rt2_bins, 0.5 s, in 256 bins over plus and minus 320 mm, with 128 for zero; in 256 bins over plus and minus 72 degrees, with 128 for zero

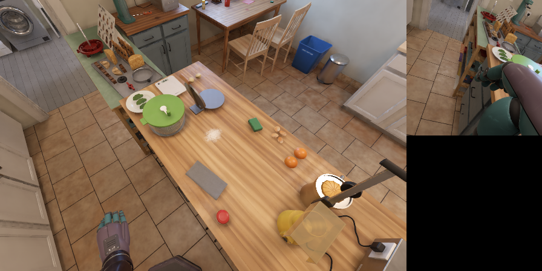R 379 -100 1252, 18 28 -94, 97 9 21, 96, tips 15 -12 123, 21 106 124, 4 106 125, -13 107 122, -28 104 102. Base. Camera 271 -370 1852, 50 -17 -85, -35 -94 -2

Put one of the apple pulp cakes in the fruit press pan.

0 128 128 128 128 128 128 0 128 128 128 128 128 128 128 128 128 128 128 128 128 128 128 190 143 125
